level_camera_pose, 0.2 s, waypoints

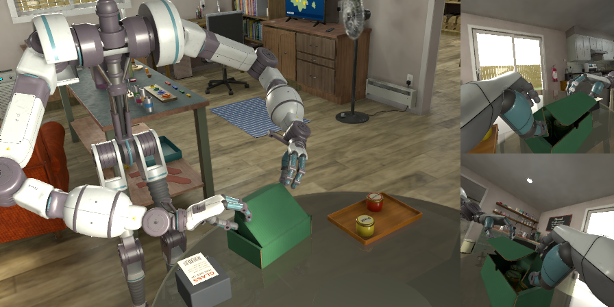R -30 752 1091, 72 65 25, 68 -72 -11, 38, tips 21 30 153, 30 89 155, 6 86 154. L 135 728 1255, -37 67 -64, -29 57 77, 49, tips 22 -24 153, 30 -92 155, 6 -93 154. Camera 881, -3 43 90, 100 8 0
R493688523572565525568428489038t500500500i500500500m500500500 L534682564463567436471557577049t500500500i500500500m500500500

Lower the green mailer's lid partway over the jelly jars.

R493688523572565524569428490034t500501500i500496499 L532680565458567439459546579049
